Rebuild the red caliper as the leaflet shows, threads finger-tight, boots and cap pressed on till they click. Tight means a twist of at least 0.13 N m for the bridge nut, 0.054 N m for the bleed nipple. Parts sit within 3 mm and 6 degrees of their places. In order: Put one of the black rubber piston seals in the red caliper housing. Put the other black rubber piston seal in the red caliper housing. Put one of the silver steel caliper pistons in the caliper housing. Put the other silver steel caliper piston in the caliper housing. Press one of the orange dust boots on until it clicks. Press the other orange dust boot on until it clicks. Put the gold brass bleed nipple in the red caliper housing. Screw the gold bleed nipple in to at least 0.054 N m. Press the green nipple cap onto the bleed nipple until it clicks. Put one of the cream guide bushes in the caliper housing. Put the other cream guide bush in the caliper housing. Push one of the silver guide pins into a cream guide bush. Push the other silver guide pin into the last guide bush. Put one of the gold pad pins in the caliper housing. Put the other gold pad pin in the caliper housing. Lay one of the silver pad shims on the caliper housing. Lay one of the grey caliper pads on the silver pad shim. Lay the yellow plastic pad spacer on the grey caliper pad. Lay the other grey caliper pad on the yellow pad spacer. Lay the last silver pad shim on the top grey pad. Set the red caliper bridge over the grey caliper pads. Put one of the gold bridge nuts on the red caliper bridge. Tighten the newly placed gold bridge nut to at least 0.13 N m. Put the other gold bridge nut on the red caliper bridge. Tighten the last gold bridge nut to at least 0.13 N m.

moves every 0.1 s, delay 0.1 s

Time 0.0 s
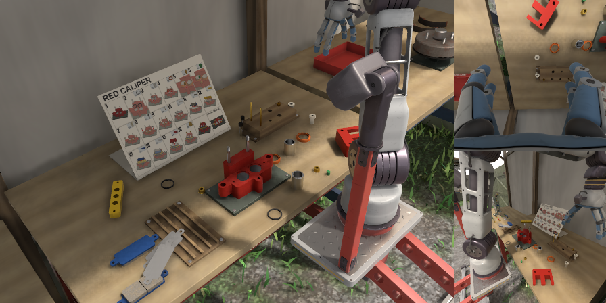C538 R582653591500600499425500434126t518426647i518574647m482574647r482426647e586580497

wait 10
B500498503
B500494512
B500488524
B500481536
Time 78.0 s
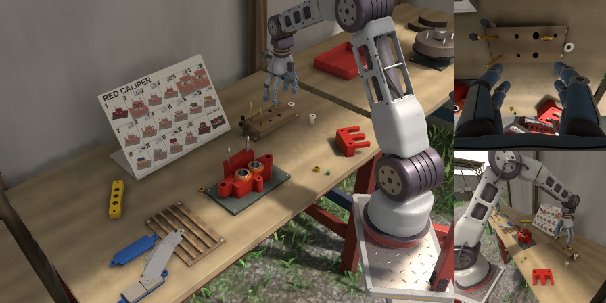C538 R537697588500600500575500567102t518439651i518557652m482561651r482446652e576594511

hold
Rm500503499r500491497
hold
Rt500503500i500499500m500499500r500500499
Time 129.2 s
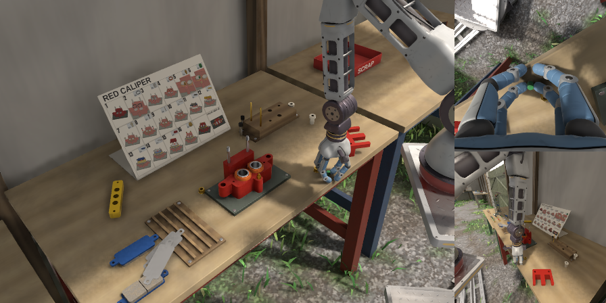C538 R571731514500600500402500481007t518488646i518511647m482513647r482487647e567573517

Rt500504500i500495500m500501499r500500499
Rt500505500i500495500r500500499
Rt500501499i500498499m500497499r500504498
Rt500504498i500494497m500492498r500509497
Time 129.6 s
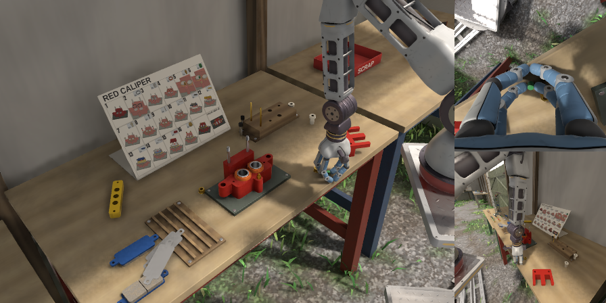C538 R571731514500600500402500481000t518493647i518507647m482514646r482487647e567573517

Rt500507497i500490495m500487496r500514495
Rt500508496i500488494m500486494r500515494
Rt500502499i500497498m500495498r500506498
Rm500495498
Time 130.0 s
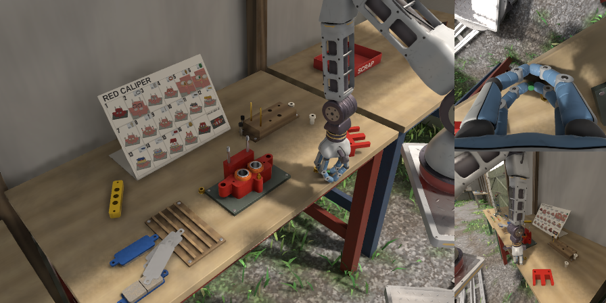C538 R571731514500600500402500481000t518494646i518505646m482513646r482490646e567574517

R500499500t500501499
R499491499i500497499
R494483498500499500500
R480481493500497500500
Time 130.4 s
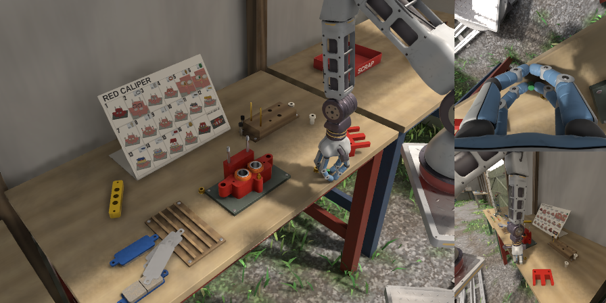C538 R571728513500600500402500481000t518493646i518506646m482513647r482490646e568572516

R468483488500496500500
R467487487500496500500
R475491490500497500500
R485495494500497500500
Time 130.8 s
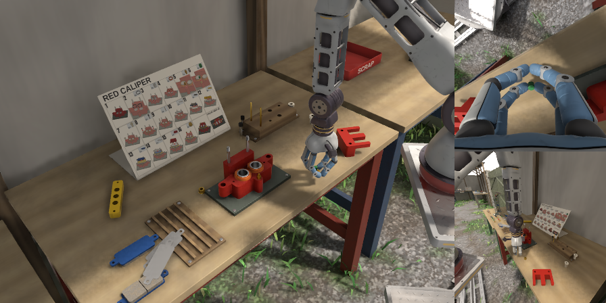C538 R559722509500600500403500476000t518493646i518506646m482513647r482490646e566565505

R491497497
R486496495500498500500
R476493491500497500500
R463488486500495500500
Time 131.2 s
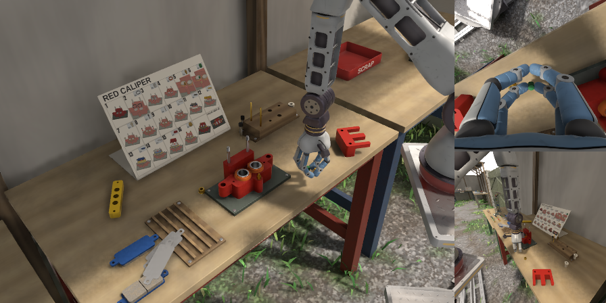C538 R552720507500600500404500472000t518493646i518506646m482513647r482490646e564564501

R453485482500494500500
R448484480500493500500
R448484481500493500500
R452485482500494500500
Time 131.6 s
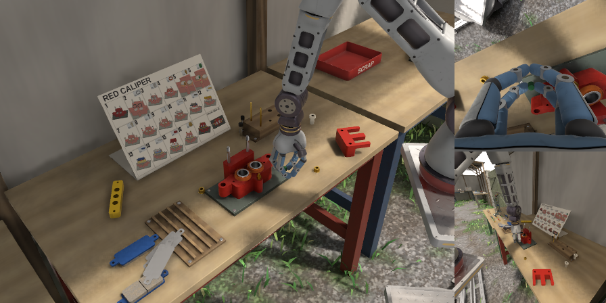C538 R532713501500600500407501463000t518493646i518506646m482513647r482490646e560561489

R459488484500494501500
R470493489499496501500
R481497493499497500500
R491500496
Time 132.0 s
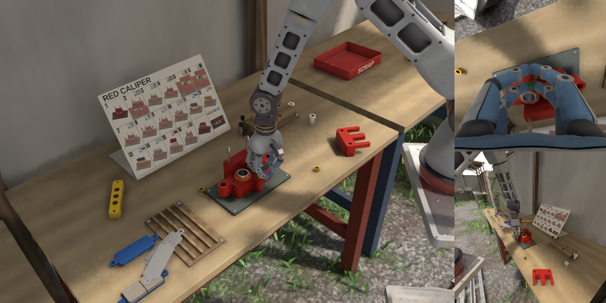C538 R516709495500600500410500457000t518493646i518506646m482513647r482490646e556561481

R497500499
hold
hold
R501502500
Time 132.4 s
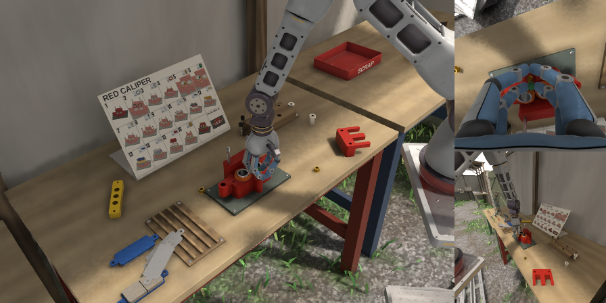C538 R514709495500600500410500456000t518493646i518506646m482513647r482490646e555562481

R501504501
R501506501
R501506500
R500506500
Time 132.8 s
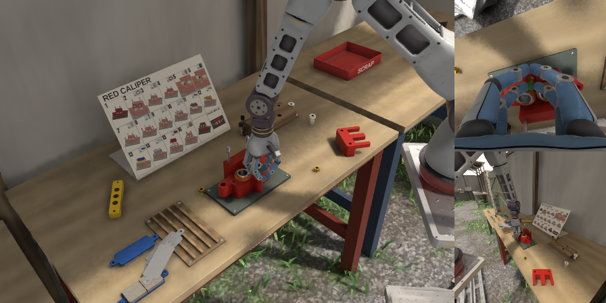C538 R515711495500600500410500456000t518493646i518506646m482513647r482490646e555563481

R500506500r500505498
R500504500t500499500i500500499m500497499r500502499
Rt500494501i500507501m500501500r500497500
Rt500490501i500512501m500504500r500493500
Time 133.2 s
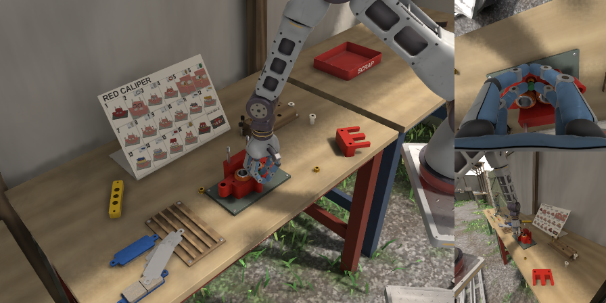C538 R515713495500600500410500456000t518492646i518506646m482514647r482489647e553565482

Rm500505500r500493500
hold
Rm500502500
hold
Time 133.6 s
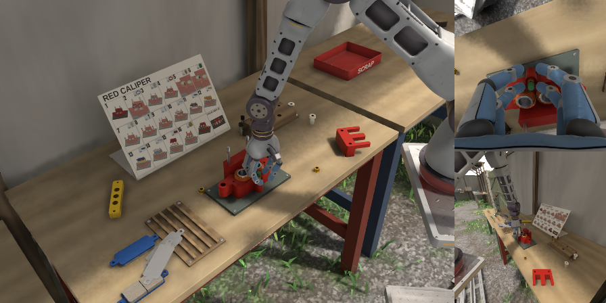C538 R515713495500600500410500456019t518482647i518517647m482518647r482482647e553565482

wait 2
R500496500
R500492500
R499490500
R499492500
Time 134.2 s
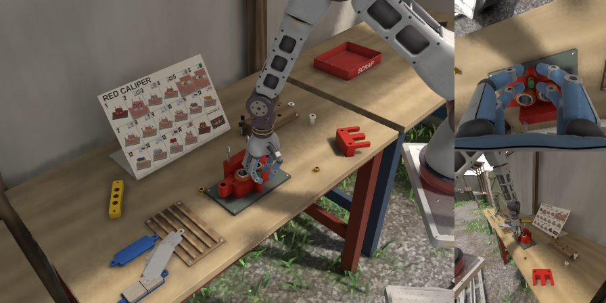C538 R515711495500600500410500456019t518482647i518518647m482518647r482481647e554563481

hold
R500498500
Rt500502500i500498500m500498500r500502500
R500500500t500505500i500494500m500495500r500505500
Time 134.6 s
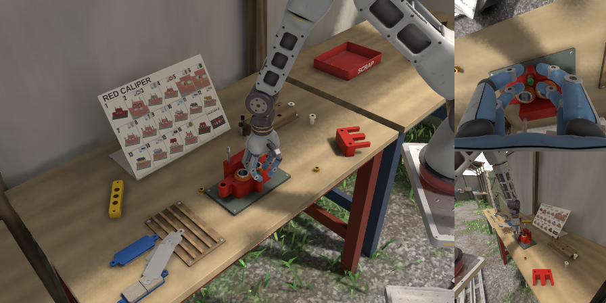C538 R514709495500600500410500456019t518482647i518518647m482518647r482481647e555562481

Rt500505500m500495500
Rt500505500i500494500m500495500r500505500
Rt500505500i500494500m500495500r500505500
Rt500505500i500494500m500495500r500505500
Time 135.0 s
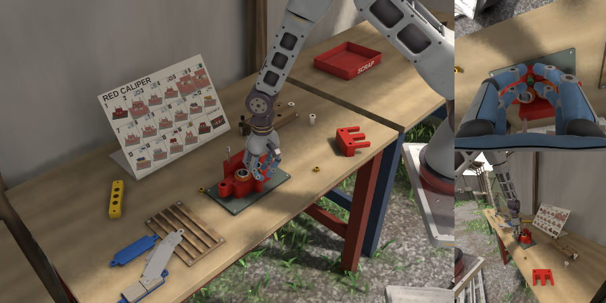C538 R514709495500600500410500456007t518488647i518512647m482513647r482487647e555562481

Rt500505500i500494500m500495500r500505500
Rt500505500i500495500m500494500r500505500
Rm500494500r500505500
R500503500t500503499i500495498m500496499r500503499
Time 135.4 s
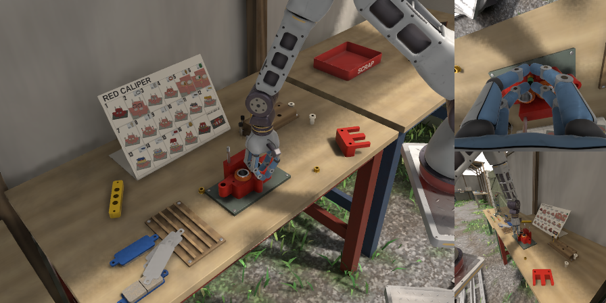C538 R515709495500600500410500456000t518493647i518507648m482507647r482492647e555562481

R500507500t500505497i500492496m500494497r500506497
R500509500t500505498i500492497
R501510500i500491497r500507498
R501510500500500500500t500505498r500507498
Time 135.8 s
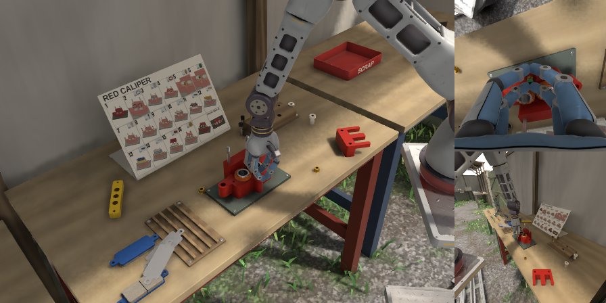C538 R514710495500600500410500456000t518494647i518506647m482506646r482492646e555563481

hold
Ri500493497
Rt500505498
R500507501t500504498
R501499501
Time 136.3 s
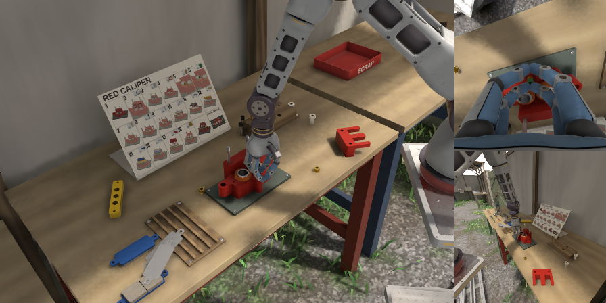C538 R514710495499600501410500456000t518494647i518506648m482506646r482492646e555563481

R502491504i500494497r500506498
R508489518t500498499i500501498m500501500r500500499
R515492534500499500500t500487499i500513499m500512500r500488500
R521499546500498500500t500480499i500521499m500519500r500482500
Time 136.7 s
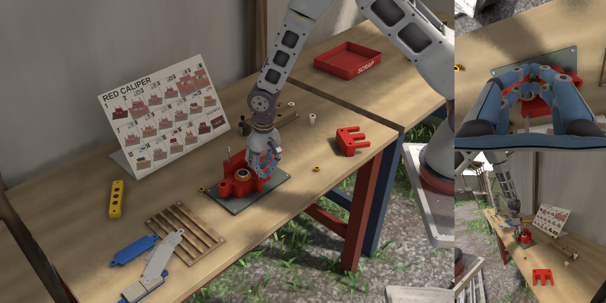C538 R516708498500600500410500456000t518493647i518506647m482506646r482493646e557561482

R524504552500497500500t500482500i500520500m500518500r500482500
R525507555t500490500r500489500
R525507554500498500500i500505500
R525506554
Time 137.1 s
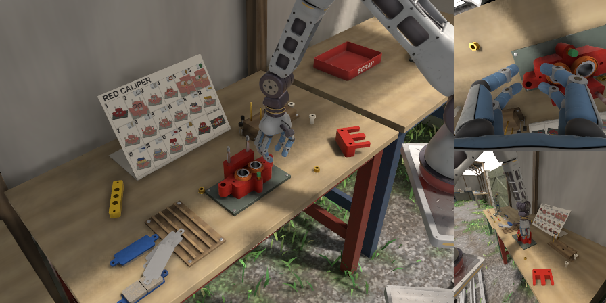C538 R527709519499600500412499453036t518473646i518526646m482524646r482476646e563561497

R525506555501498499500t500501500
R525507554501498499500
R525507554501498500500i500499500
R525506555501498500500
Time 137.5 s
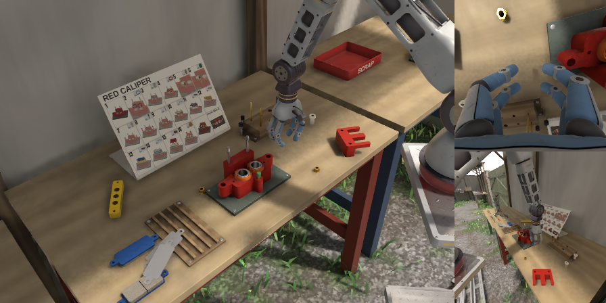C538 R538712542500600500413500450037t518473646i518527646m482526646r482474646e571565511

R525507554
R525507554500498500500
R525507554500498500500
R524507554501498500500
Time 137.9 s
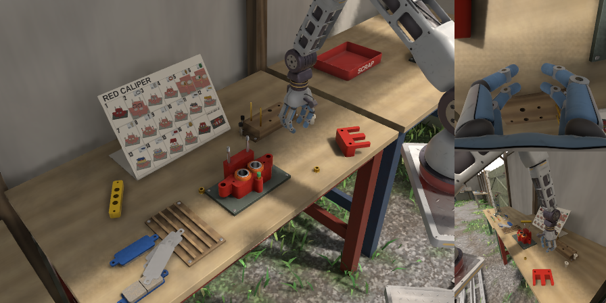C538 R550714565500600500415499448036t518474646i518526646m482526646r482474646e579571525

R524506553501498500500
R523506549
R520506542501499499500
R514506531501499499500
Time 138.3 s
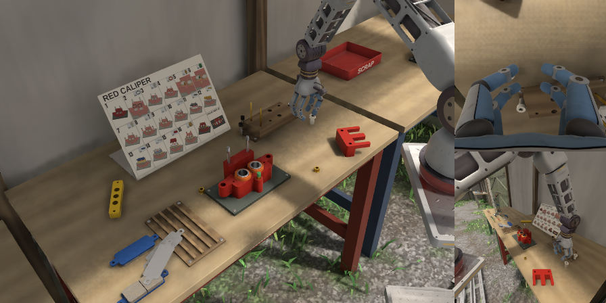C538 R561717587499600500416499446036t518474646i518526646m482526646r482474646e588579537

R508505520500499500500
R504503509
R501502502
hold
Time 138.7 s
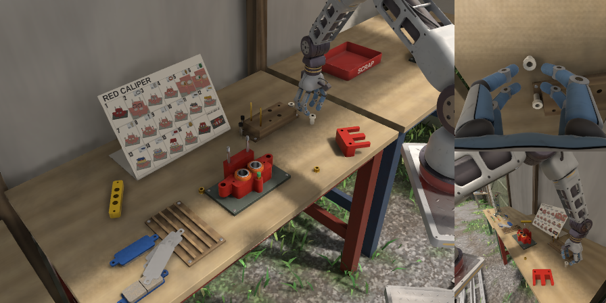C538 R566719597500600500417499445036t518474646i518526646m482526646r482474646e591584541

R500500500
R500500500
R500506500
R500512500
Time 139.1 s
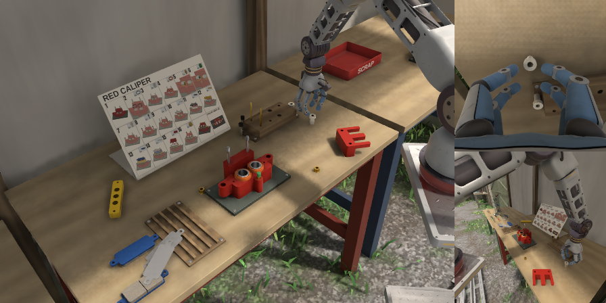C538 R566720597500600500417500445036t518474646i518526646m482526646r482474646e591584541

R500513500
R500511500
R500507500
hold
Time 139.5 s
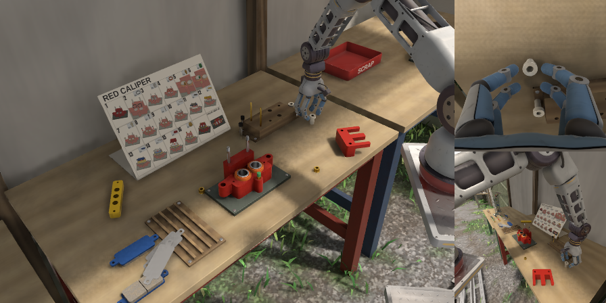C538 R566725597500600500417500445036t518474646i518526646m482526646r482474646e591588543

hold
Rt500501500i500499500m500499500r500501500
Rt500504500i500495500m500496500r500504500
Rt500508500i500492500m500492500r500508500
Rt500510500i500489500m500490500r500510500
Rt500511500i500489500m500489500r500511500
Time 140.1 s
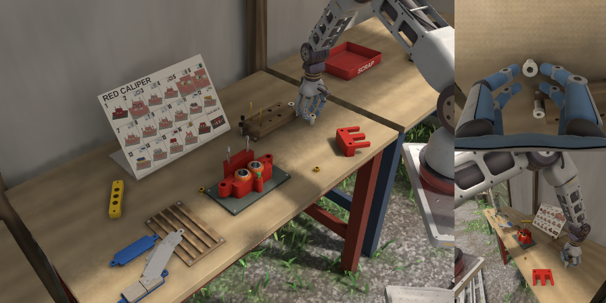C538 R566725597500600500417500445029t518477646i518522646m482523646r482478646e590588543

Rt500502499i500496499m500497499r500503499
Rt500504498i500492497m500495498r500505498
Rt500507496i500487494m500492496r500508496
hold
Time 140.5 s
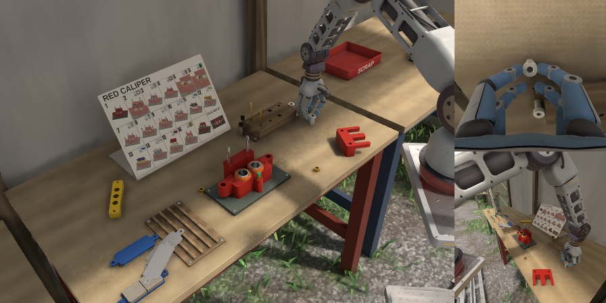C538 R566725597500600500417500445020t518482646i518518647m482514645r482486645e591588543

Rt500510496i500487495m500492497r500508497
Rt500510497m500496499r500504499
hold
hold
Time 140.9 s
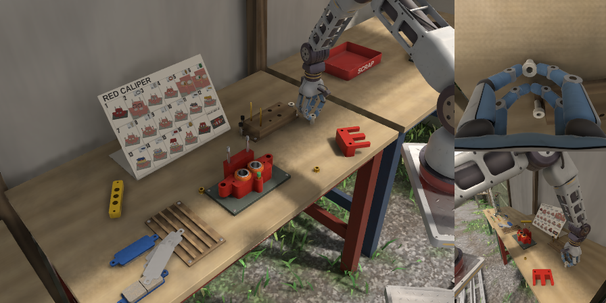C538 R566725597500600500417500445018t518482646i518516646m482507643r482493643e590588543

R498490498
R496482493500502500500
R487481479501507500500
R478487463500512500500
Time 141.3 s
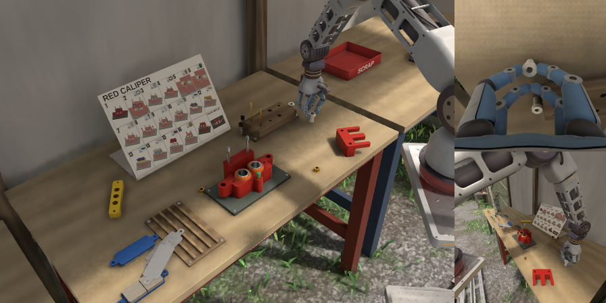C538 R565721595500600500416500446018t518482646i518517646m482507643r482493643e590585541

R472489453500515500500
R470490450500517500500
R468489447499517500500
R468489447499517500500
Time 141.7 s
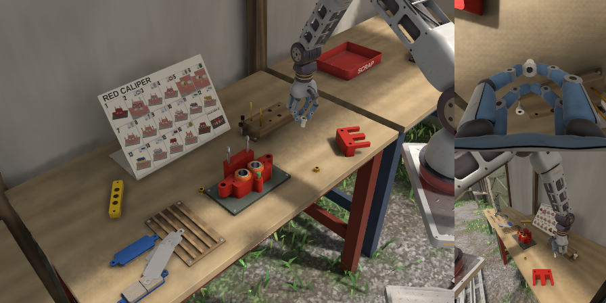C538 R554716578500600501407500464018t518482646i518517646m482507643r482493643e583575531

R469490448499518500500
R469490448499518500500
R469490447500517501500
R469490448500517501500
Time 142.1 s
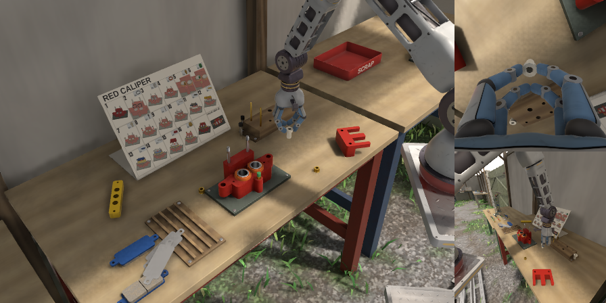C538 R539711555500600500401501490018t518482646i518517646m482507643r482493643e573569518

R471491452499516500500
R475492458499514500500
R481496469499510500500
R488499480499507500500
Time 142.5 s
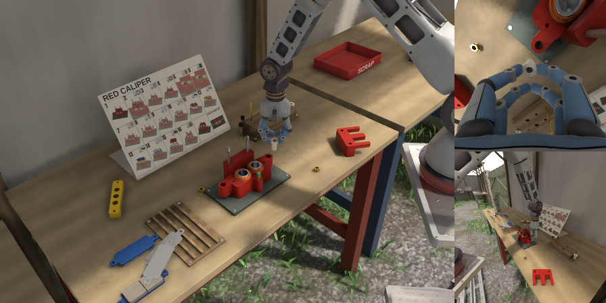C538 R526707535500600501401500513018t518482646i518517646m482507643r482493643e566564504

R494501491
R498500497500501501500
hold
hold
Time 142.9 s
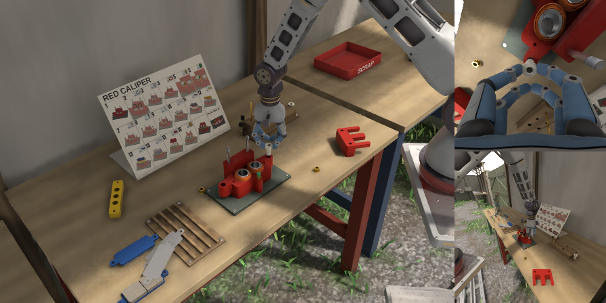C538 R523707530500600500402500520018t518482646i518517646m482507643r482493643e564564501

R500503501500500498500
R499506500500500497500
R499508500
R500507500
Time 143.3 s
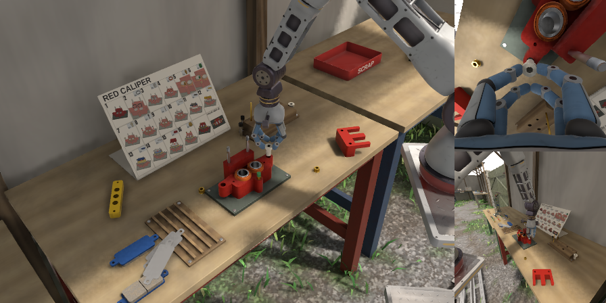C538 R522709530502600500402502520018t518482646i518517646m482507643r482493643e562565501

hold
R500502500
hold
R500501500
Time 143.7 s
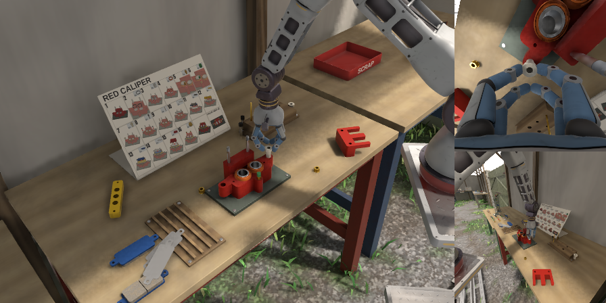C538 R522710530502600500402502520018t518482646i518516646m482507643r482493643e562567502

R500500500
hold
hold
hold
R500500500
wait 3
Ri500489496
Rt500505499i500495499m500499500r500501500
Rt500499500i500499500m500501500r500499500
Ri500501500
Rm500501500r500499500
Rt500499500i500501500m500501500r500499500
Rt500498500i500501500m500502500r500498500
Rt500495500i500504500m500504500r500496500
Rt500496500m500504500r500496500
Rt500499500m500507501r500493501
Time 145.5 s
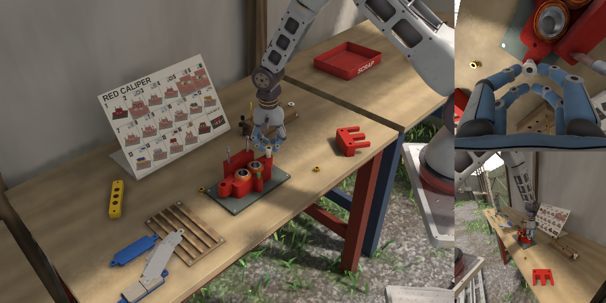C538 R522710530502600500402502520025t518479647i518519646m482510643r482491643e562567502

Ri500501500m500508502r500491502
R500497500m500508503r500491503
R501494500500500501500m500506502
R501491500500500502500m500504502r500496502
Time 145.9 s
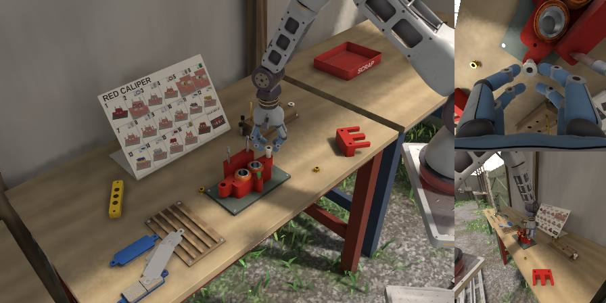C538 R522710530502600500402502520028t518477647i518522646m482518645r482482645e562566502

R501491500m500503501
R500493500500500501500
Rr500499500
hold
